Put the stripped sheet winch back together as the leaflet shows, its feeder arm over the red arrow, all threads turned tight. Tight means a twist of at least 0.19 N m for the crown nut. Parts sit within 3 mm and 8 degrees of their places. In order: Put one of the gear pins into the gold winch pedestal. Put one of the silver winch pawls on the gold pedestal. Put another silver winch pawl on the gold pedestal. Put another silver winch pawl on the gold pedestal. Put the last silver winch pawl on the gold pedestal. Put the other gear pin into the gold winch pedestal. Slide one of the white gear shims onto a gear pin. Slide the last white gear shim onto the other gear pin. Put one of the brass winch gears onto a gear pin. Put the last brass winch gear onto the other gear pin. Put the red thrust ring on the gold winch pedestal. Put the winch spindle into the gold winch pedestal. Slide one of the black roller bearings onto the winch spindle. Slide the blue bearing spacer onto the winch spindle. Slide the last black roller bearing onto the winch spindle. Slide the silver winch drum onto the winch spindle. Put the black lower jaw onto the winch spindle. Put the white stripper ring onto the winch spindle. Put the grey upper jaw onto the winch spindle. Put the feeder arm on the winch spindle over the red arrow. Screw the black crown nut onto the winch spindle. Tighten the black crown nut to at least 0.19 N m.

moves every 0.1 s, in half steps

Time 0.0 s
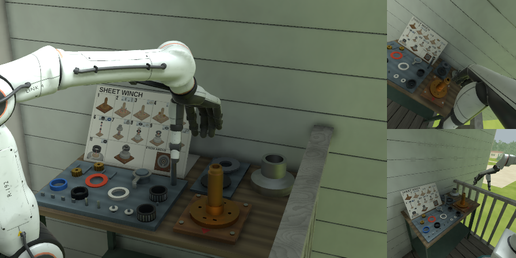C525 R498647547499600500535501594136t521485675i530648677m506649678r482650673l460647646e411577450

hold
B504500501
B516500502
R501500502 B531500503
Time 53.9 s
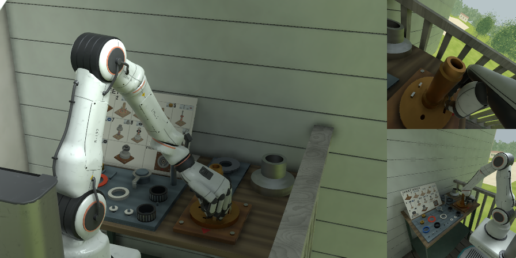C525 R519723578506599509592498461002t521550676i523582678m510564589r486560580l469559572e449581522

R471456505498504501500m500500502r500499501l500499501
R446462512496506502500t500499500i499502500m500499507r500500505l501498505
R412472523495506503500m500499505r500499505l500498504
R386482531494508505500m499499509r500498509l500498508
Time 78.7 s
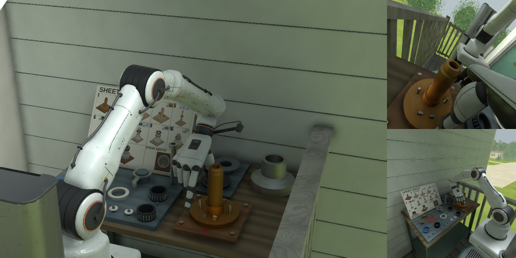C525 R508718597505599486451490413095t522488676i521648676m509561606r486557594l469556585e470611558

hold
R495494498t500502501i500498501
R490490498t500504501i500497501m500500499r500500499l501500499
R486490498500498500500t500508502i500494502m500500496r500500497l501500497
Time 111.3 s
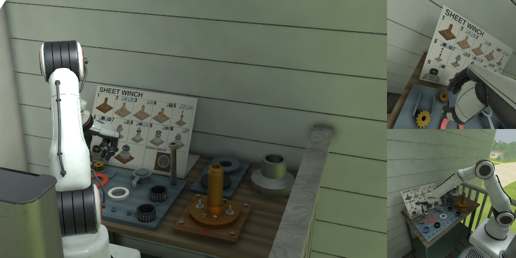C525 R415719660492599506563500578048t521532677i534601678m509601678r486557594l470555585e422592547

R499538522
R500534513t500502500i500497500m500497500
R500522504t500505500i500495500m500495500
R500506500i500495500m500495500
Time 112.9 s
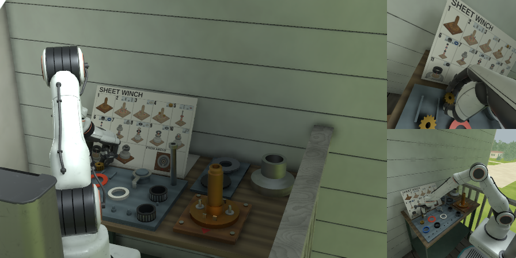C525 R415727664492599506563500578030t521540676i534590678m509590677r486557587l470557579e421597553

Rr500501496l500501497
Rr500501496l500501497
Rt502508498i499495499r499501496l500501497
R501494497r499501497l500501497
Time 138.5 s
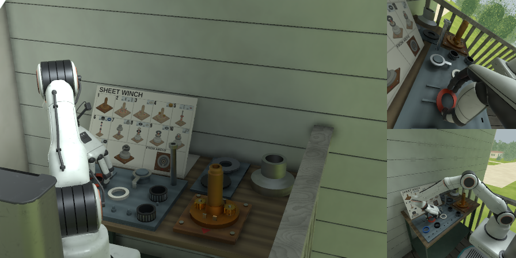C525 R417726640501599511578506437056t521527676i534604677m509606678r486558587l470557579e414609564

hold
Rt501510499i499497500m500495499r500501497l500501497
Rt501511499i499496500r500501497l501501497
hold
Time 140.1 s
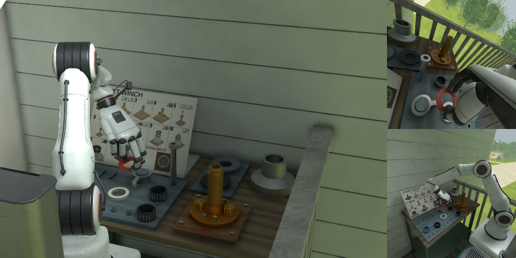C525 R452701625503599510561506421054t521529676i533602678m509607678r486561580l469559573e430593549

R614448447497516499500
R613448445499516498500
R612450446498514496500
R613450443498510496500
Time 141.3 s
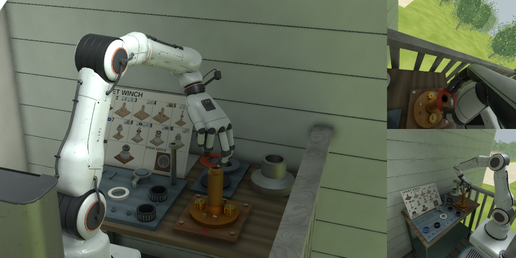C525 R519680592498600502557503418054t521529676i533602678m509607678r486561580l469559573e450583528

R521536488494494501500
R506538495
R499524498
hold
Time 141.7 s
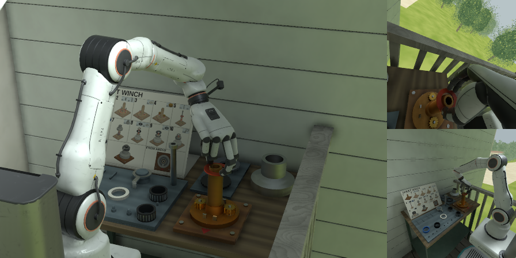C525 R521686591498600500558501419054t521529676i533602678m509607678r486561580l469559573e452585530

hold
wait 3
R497498499
hold
hold
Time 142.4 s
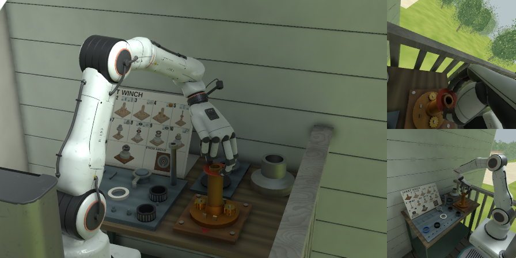C525 R521686591498600500558501419054t521529676i533602678m509607678r486561580l469559573e452585530

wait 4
R497500499501500497500
R494502501500500496500
R494506501500500496500
R497510499
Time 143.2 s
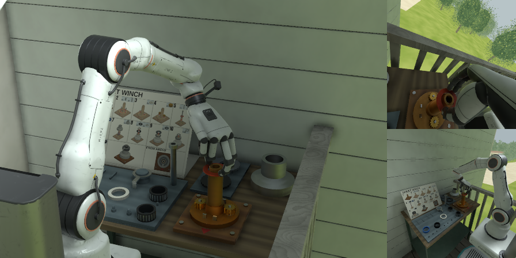C525 R520687592501600500558500419054t521529676i533602678m509607678r486561580l469559573e451585531

R499514498
R499520498
R499534498
R499546498
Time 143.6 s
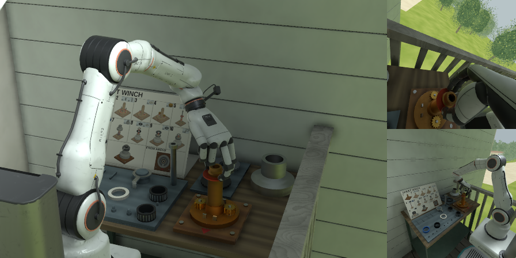C525 R520692592501600500558500419054t521529676i533602678m509607678r486561580l469559573e452586532

R499552498
R499552498
R499550498
R499550498
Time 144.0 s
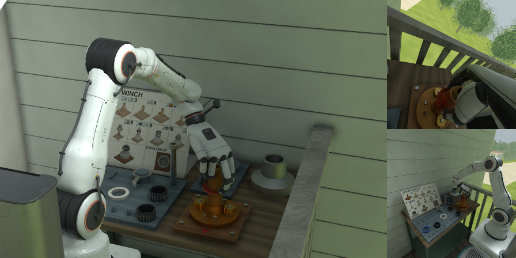C525 R520704592501600500558499419054t521529676i533602678m509607678r486561580l469559573e454588537

R499548498
R499544498
R499528498
R499516498
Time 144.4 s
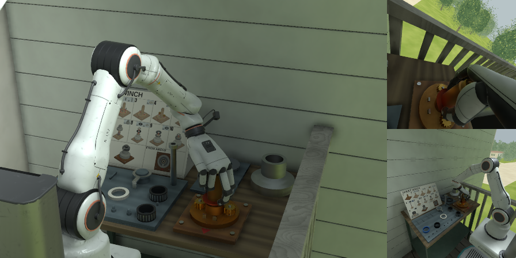C525 R520713592501600500558499419054t521529676i533602678m509607678r486561580l469559573e456591540

hold
hold
hold
Rt501509499i500498500m500493499r499500500
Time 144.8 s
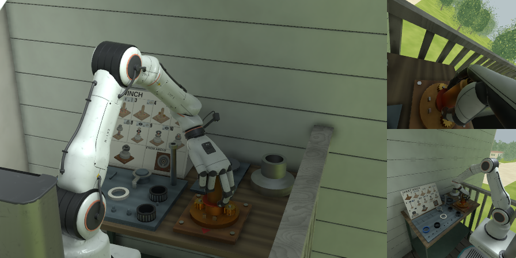C525 R520714592501600500558500419054t521529676i533602678m509607678r486561580l469559573e456591540

Rt500503499i500502500m500497499r500497504l501498505
Rt500496500i500506500m500502500r500497510l502496507
Rt500494500i500508500m500503500r500497511l501498506
Rt500493500r500499508l500499503
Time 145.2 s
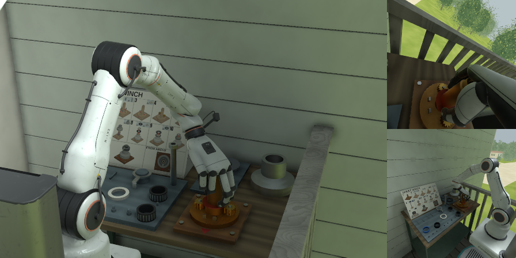C525 R520714592501600500558500419061t521526676i533608678m509608678r486557590l470556579e456591540

Rt500496500r500500503l500500502
Rt500499500r500500502l500500502
Rl501500502
Rl501500503
hold
R499494498
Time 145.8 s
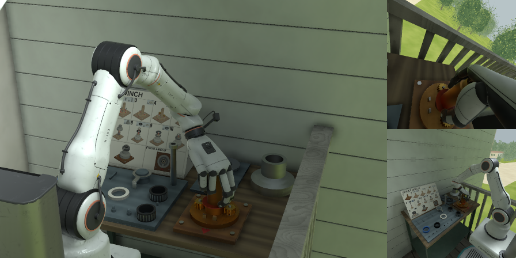C525 R520714592501600500558500419066t521523676i533610678m509610678r486557594l470556584e456591540

R499478498
R497462495500502500500m500499499
R483460488500512500500t500504500i500498500m500497499r500500499
R467466480498524501500t500502500m500498500r499500500
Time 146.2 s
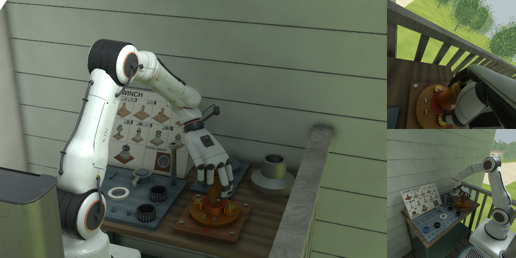C525 R518707590501600500553500415063t521525676i533609678m509608677r486557594l470556584e455589538

R447466485498536505500t500502500i500499500r500500499
R433462498502540508500t500506500i500497500m500497500r500501497l500500498
R426458530504524509500t500499500i501500500m499500500r501500500l500500501
R422452560504500509500t500503500i500498500m500498500r500500499l501500500
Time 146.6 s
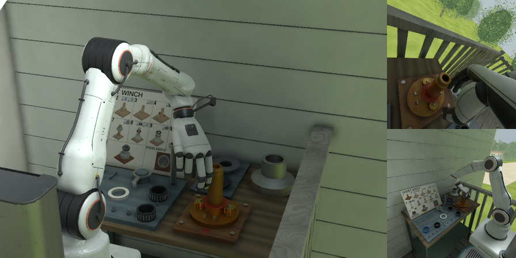C525 R503699594497600502535503406059t521527676i534608678m509607678r486557593l470556584e452587536

R430452586503470507500t500501500i500498500m500498500r500500502l500500501
R439452601504446505500t500504500i500495500m500495500
R446452611504432500500t500504500i500495500m500496500
R449454614503426496500i500495500m500495500
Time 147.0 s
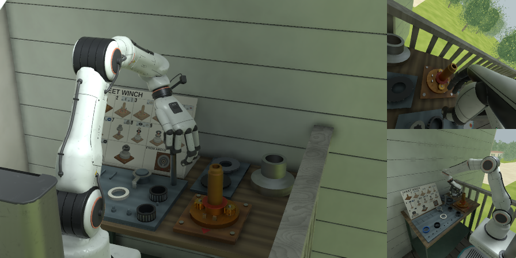C525 R490688615494600502568505427049t522531676i534602678m509602678r486557594l469556584e445588539

R452458611501428493500t500503500i500496500m500497500
R456466600503434492500i500499500r500500499
R468482574501450493500t499500500i500499500r499500500
R480494551502466495500t500502500i500499500m500499500
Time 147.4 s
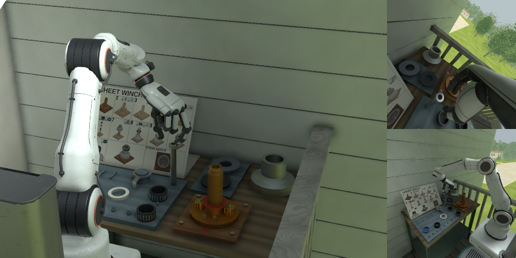C525 R482683634499600498593500462045t521533676i534599678m509599678r486557594l469556584e439589543

R488500527503482496500t500507499i500496499m500496499r500500497l501500498
R497500508t500502500i500499500m500499500r501500500l501500500
Rt500499500i500501500m500502500r500500501
hold
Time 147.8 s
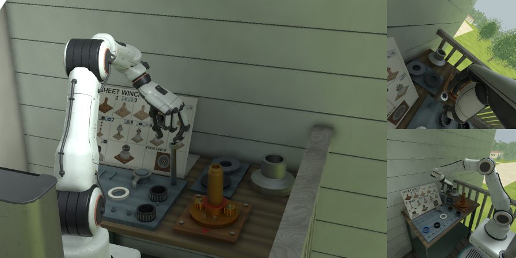C525 R481683637500600499594500467042t521535676i534598678m509599677r486557594l470556584e438590544

hold
hold
R501498497
R503498496
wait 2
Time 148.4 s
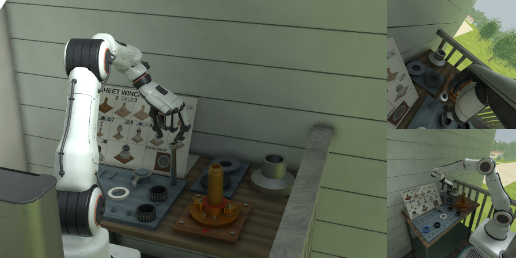C525 R481683637500600500594500467044t521534676i534599678m509600677r486557594l470556584e438590544

hold
R512512501
R522528505
R520538504
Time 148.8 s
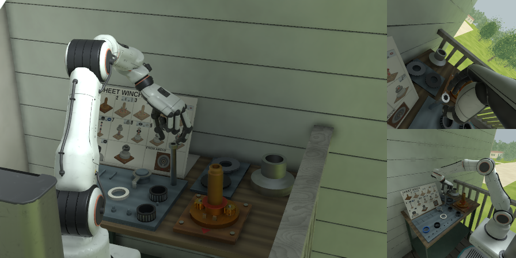C525 R483685637500600500594500467044t521534676i534599678m509600677r486557594l470556584e439591546

R512536501t500502500i500499500m500498500
R505522497t500504500i500496500m500496500
R503508496
R501498497t500503500i500496500m500496500
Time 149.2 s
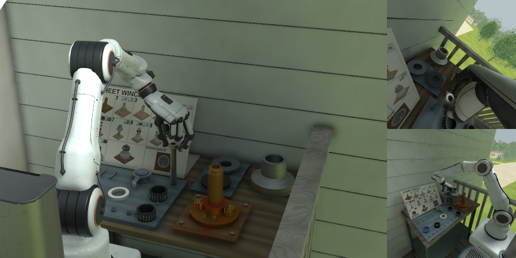C525 R485692638500600499594500467038t522537676i534596678m509597677r486557594l470556584e440592547

Rt500503500i500496500m500496500
Ri500496500m500496500
Rt500503500i500496500m500496500
Rt500503500i500496500m500496500
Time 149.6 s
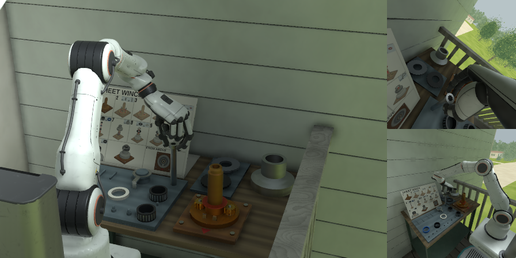C525 R485692638500600500594500467029t522540676i534591678m509591677r486557594l470556584e440592547

Rt500504500i500496500m500496500
Rt500499500i500496500m500496500
Rt500501500i500501500m501500500
Rt500511498i499497499m500497499r500500498l500500499
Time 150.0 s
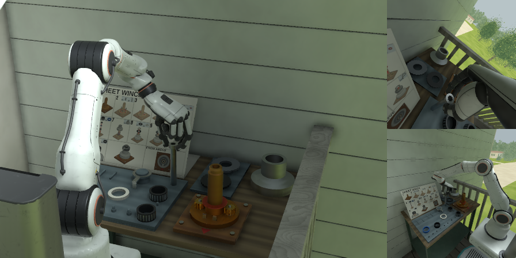C525 R485692638500600500594500467027t522540677i534588678m509588678r486557594l470556584e440592547

Rt501521495i499493498m499493497r500500496l500500496
R501496497t502525492i498489496m499489495r500500496l501501496
R501478497i498489496r500500496l501501496
R501456497t502523493i498487496m500487495r500500496l501501497
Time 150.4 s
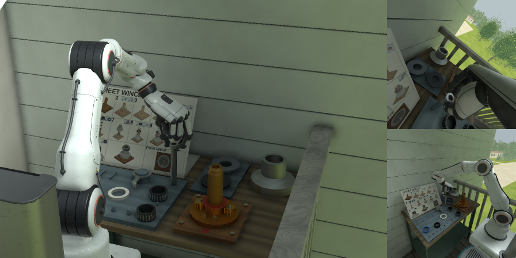C525 R485691638500600499594500467022t522545676i534588677m509589678r486557589l470557580e440592547

R504444494r500501496l501501497
R510442484500504500500r500501496l500501497
R527436468500508500500
R541428450500514500500r500501496l500501497
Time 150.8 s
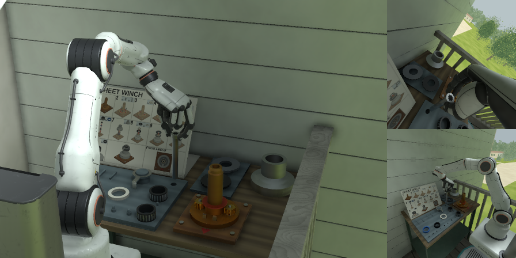C525 R488679635500600500593500464022t522544676i534587678m509589678r486558584l469558576e440589542

R550422433501518502500
R557418423500520500500i498489497r500501497l500501497
R561418419498518501500r499502498
R564418415497518499500
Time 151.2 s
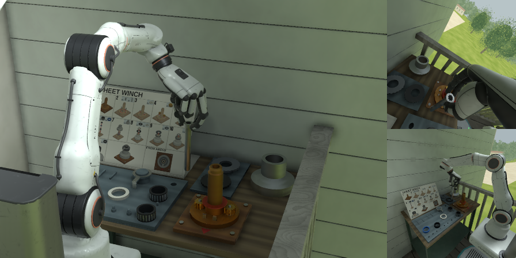C525 R500662620499600501588501452022t522544676i534587678m509589678r486559581l469559573e443583531

R562420416497518499500
R561422414497518499500m499487494r500502499
R560430415498516501500
R556442421497514499500
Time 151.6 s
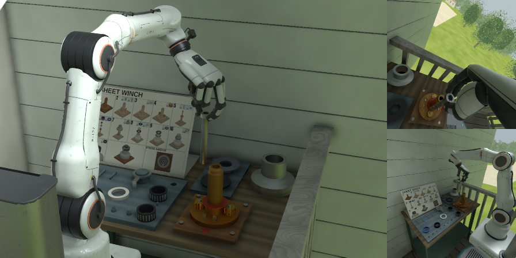C525 R513647602499600501581501441022t522544676i534587678m509588678r486561580l469559572e444580521

R544466438497510499500
R530488455496506500500
R516498477495504498500
hold
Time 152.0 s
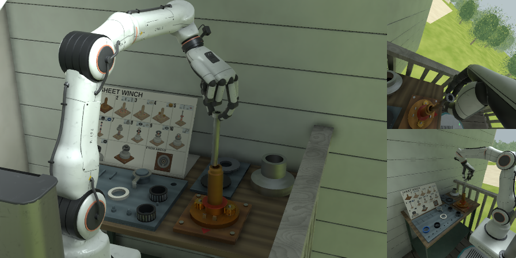C525 R520643592499600500578501437022t522544676i534586678m508588678r486561580l469559572e444579517

R499498498499500498500
hold
hold
hold
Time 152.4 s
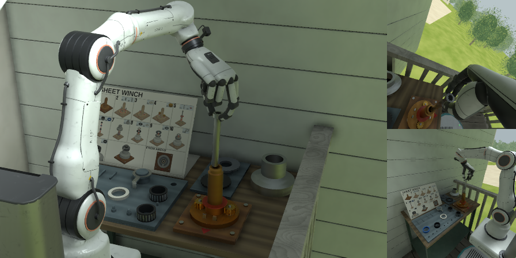C525 R520643592500600499578500437022t522544676i534586678m508588678r486561580l469559572e444579517

hold
R497496499
hold
hold
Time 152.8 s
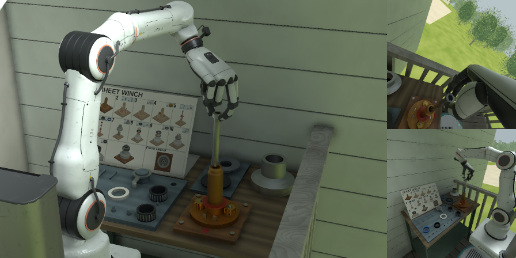C525 R520643592500600499578500437022t522544676i534586678m508588678r486561580l469559572e444579517

hold
hold
hold
hold
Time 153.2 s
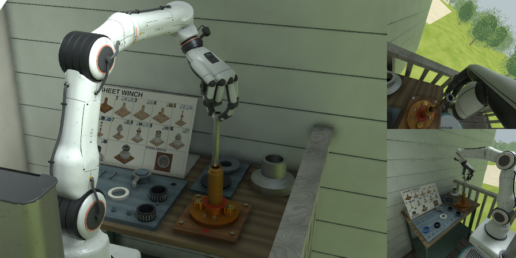C525 R520643592500600499578500437022t522544676i534586678m508588678r486561580l469559572e444579517

R499498498
R496502497503500496500
R495506498
R496504497501500497500
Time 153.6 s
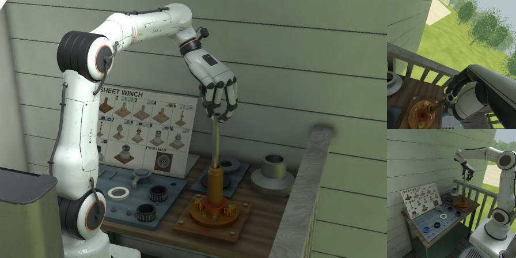C525 R519645592501600500578499437022t522544676i534586678m508588678r486561580l469559572e443579516

R501504497
R501504497
R499504498
R499506498
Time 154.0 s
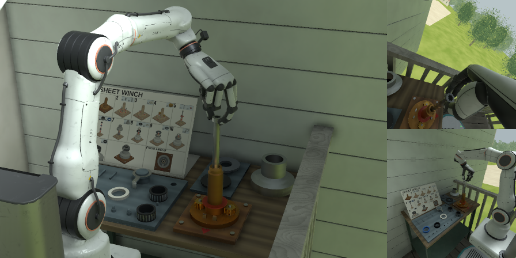C525 R520647592502600500578499437022t522544676i534586678m508588678r486561580l469559572e443579517

R499504498
hold
hold
R498518496i497488496m500487495
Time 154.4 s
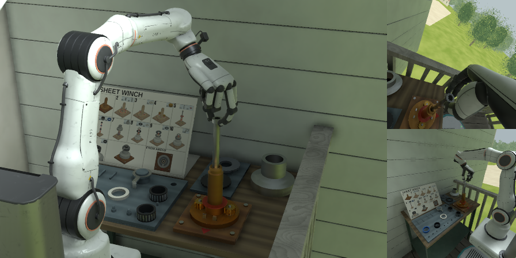C525 R520648593502600500578499437022t522544676i534586678m508588678r486561580l469559572e443579517

R498540496
R499554498
R499554498
R499558498
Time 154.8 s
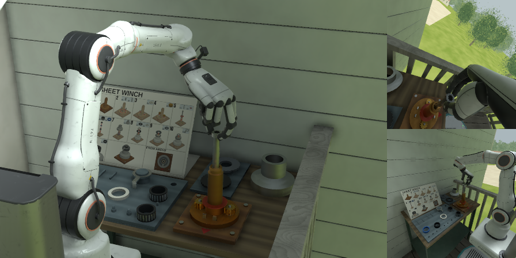C525 R520661592502600500578499437022t522544676i533586678m509588678r486561580l469559572e444579518

R499556498
R499556498
R498556496
R499556498
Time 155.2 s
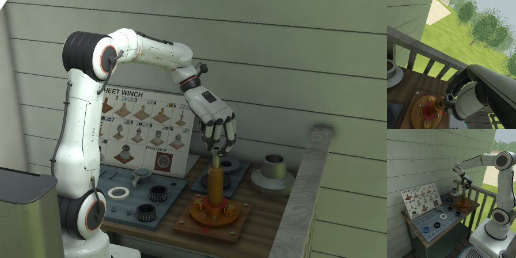C525 R520674592502600500578499437022t522544676i533586678m509588678r486561580l469559572e445580520

R499554498
R499544498
R499530498
R499518498
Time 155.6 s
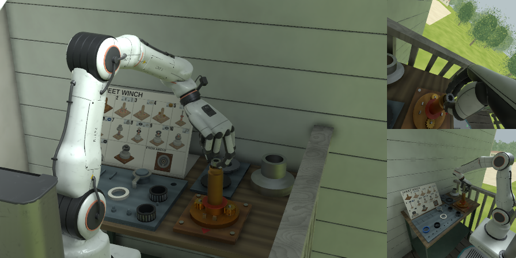C525 R520684592502600500578499437022t522544676i533586678m509588678r486561580l469559572e447581523

R498510496
hold
hold
R499504498t501518495i499491497m500491497
R499502498t500506499i500497499m500497499
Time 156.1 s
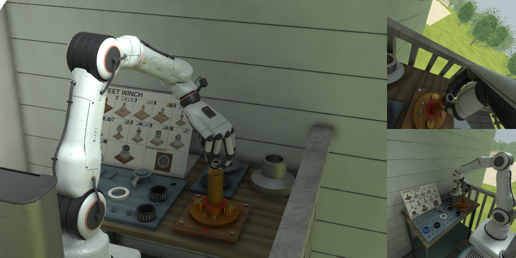C525 R520684592502600500578498437022t522543677i534586678m509588677r486561580l469559572e447581523

Rt500499500i500501500m500501500
Ri499502500
Rt500499499i499503500m500502500
Rt500499500i500503500m500503501
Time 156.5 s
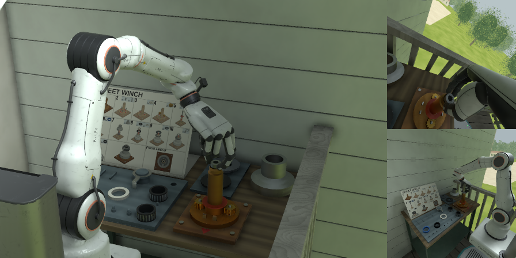C525 R520684592502600500578498437027t522540677i533589678m509589677r486561580l469559572e447581524

Rt500496500i500507500m500507501r500499502l500499502
Rt500492500i500509500m500513501r500500505l500500504
Rt500494499m500509500r500497508l501498504
Rt500497500i500504500m500503500r500499504l501497508
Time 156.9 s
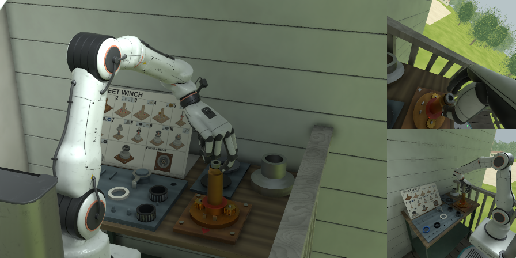C525 R520685592502600500578499437044t522534676i533598678m509600678r486559586l469557577e447581524

R499496498r500496506l501498506
R497482499r500497505l500501504
R494466501501500497500t500498500i500503500m500502500l501500503
R475458507502498490500r500500503
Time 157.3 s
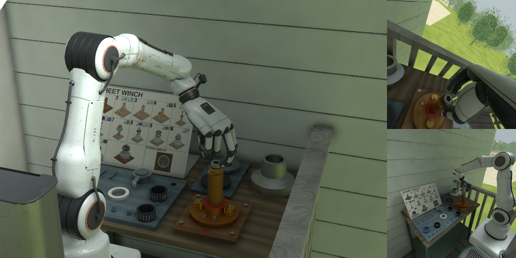C525 R519680593503600501578498437047t522532677i533601678m509601678r486556592l469556583e446581522

R451464518503496483500m500503500r500501502
R425484528504496480500t500497500i500503500m500503500
R413508536507498481500
R409538536511502486500t500495500i500505500m500504500
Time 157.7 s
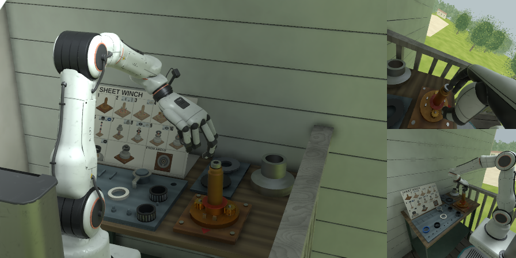C525 R506677598516599504578490439053t522530677i533604678m509604678r486557593l470556584e440579520

R410562533514504491500t500497500i500502500m500502500
R413580532515506495500t500494500i500505500m500505500
R412588530516508497500t500498500i500502500m500502500
R413592527516506497500t500494500i500506500m500506500
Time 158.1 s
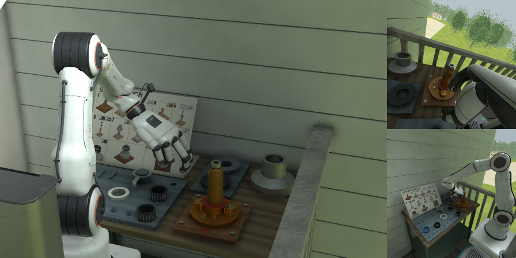C525 R485695607524596515574492433063t521524677i533609678m509608678r486557593l470556584e436582527

R415592526517506499500t500498500i500502500m500502500
R422588523516504501500t500495500i500505500m500505500
R432582520514502502500i500503500
R451566514512502501500
